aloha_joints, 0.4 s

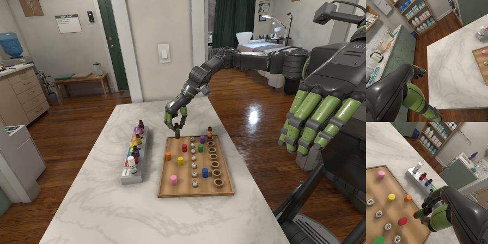R joints 88 73 -91 110 -120 60 -130, 513 -350 122, 4 0 -100, 100 -7 4, 13, tips 16 32 124, 24 61 125, 7 60 125, -10 41 57, -21 40 52. L joints 113 41 -77 113 82 -98 71, 448 128 335, 0 0 -100, -100 0 0, 96, tips 15 12 123, 21 -106 124, 4 -106 125, -13 -107 122, -28 -104 102. Torso joints 452. Base. Camera 746 290 511, -33 -81 -48, -91 41 -6
[1.974, 0.714, -1.345, 1.977, 1.428, -1.703, 1.233, 1.00, 0.015, 0.012, 0.123, 0.021, -0.106, 0.124, 0.004, -0.106, 0.125, -0.013, -0.107, 0.122, -0.028, -0.104, 0.102, 1.537, 1.273, -1.584, 1.919, -2.100, 1.040, -2.270, 0.14, 0.016, 0.032, 0.124, 0.024, 0.061, 0.125, 0.007, 0.060, 0.125, -0.010, 0.041, 0.057, -0.021, 0.040, 0.052, 0.452, 0.000, 0.000, 0.000]

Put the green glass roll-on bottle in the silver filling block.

[1.974, 0.714, -1.344, 1.978, 1.429, -1.703, 1.234, 1.00, 0.015, 0.012, 0.123, 0.021, -0.106, 0.124, 0.004, -0.106, 0.125, -0.013, -0.107, 0.122, -0.028, -0.104, 0.102, 1.550, 1.040, -1.546, 1.501, -2.060, 1.056, -2.342, 0.00, 0.017, 0.046, 0.120, 0.023, 0.054, 0.123, 0.006, 0.053, 0.122, -0.011, 0.042, 0.057, -0.022, 0.042, 0.051, 0.452, 0.000, 0.000, 0.000]
